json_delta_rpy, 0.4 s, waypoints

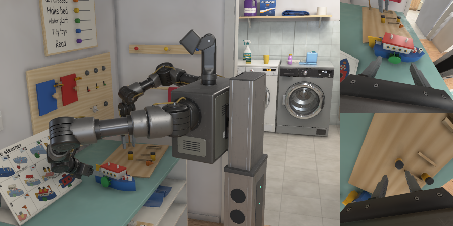R 594 -191 97, -1 0 -100, -47 -88 1, 47. L 529 181 103, -13 -84 -53, -99 15 0, 76. Base. Camera -526 1385 792, 46 -85 -26, -88 -48 -2

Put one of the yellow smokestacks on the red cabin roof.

{"right": {"position": {"x": 6.8, "y": -20.4, "z": -3.7}, "rotation": {"roll": -0.1, "pitch": -0.1, "yaw": -0.9}}, "left": {"position": {"x": -0.3, "y": -0.2, "z": -0.1}}, "base": {"forward": 0.0, "left": 0.0, "turn_left": -0.1}}
